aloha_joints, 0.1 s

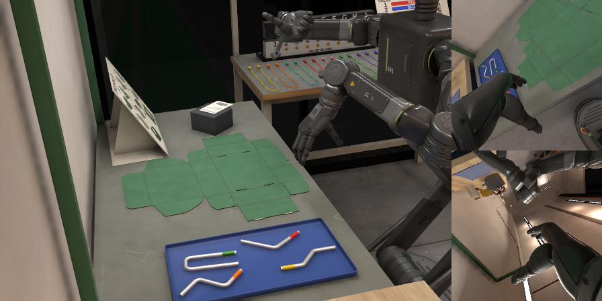R joints 87 40 -71 114 -9 6 -11, 457 52 1330, 66 59 45, -59 79 -18, 96, tips 15 -12 123, 21 106 124, 4 106 125, -13 107 122, -28 104 102. L joints 68 53 -57 122 65 -98 59, 411 212 1009, -26 0 -97, -97 0 26, 96, tips 15 12 123, 21 -106 124, 4 -106 125, -13 -107 122, -28 -104 102. Torso joints 320. Base. Camera 890 1415 1646, -16 -88 -44, -98 21 -6
[1.187, 0.928, -0.990, 2.125, 1.142, -1.714, 1.031, 1.00, 0.015, 0.012, 0.123, 0.021, -0.106, 0.124, 0.004, -0.106, 0.125, -0.013, -0.107, 0.122, -0.028, -0.104, 0.102, 1.522, 0.707, -1.237, 1.984, -0.154, 0.108, -0.193, 1.00, 0.015, -0.012, 0.123, 0.021, 0.106, 0.124, 0.004, 0.106, 0.125, -0.013, 0.107, 0.122, -0.028, 0.104, 0.102, 0.320, 0.000, 0.000, 0.000]

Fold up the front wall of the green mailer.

[1.186, 0.928, -0.990, 2.124, 1.141, -1.714, 1.030, 1.00, 0.015, 0.012, 0.123, 0.021, -0.106, 0.124, 0.004, -0.106, 0.125, -0.013, -0.107, 0.122, -0.028, -0.104, 0.102, 1.501, 0.761, -1.247, 2.011, 0.103, -0.204, 0.053, 1.00, 0.015, -0.012, 0.123, 0.021, 0.106, 0.124, 0.004, 0.106, 0.125, -0.013, 0.107, 0.122, -0.028, 0.104, 0.102, 0.320, 0.000, 0.000, 0.000]
